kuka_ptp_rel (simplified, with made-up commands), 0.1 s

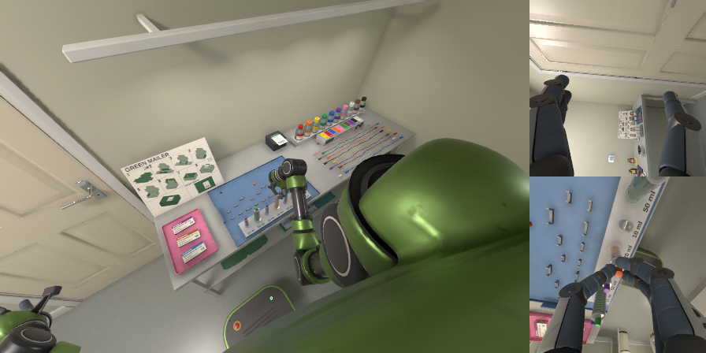R joints 26 0 116 28 -92 135, 457 -358 157, -7 -3 -100, -90 -43 7, 2, tips 0 -10 145, 12 6 144, -12 12 146. L joints 34 -12 143 0 -80 0, 467 483 388, 83 56 0, 0 0 -100, 126, tips 0 75 145, 12 -74 147, -12 -74 147. Torso joints 750. Base. Head -33 52. Camera 96 -42 899, 52 -34 -78, -55 -84 0

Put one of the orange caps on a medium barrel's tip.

R: PTP_REL {A1 -0.05, A2 -0.02, A3 -0.03, A4 -0.02, A5 0.07, A6 0.02}
R: GRIP(0.0)
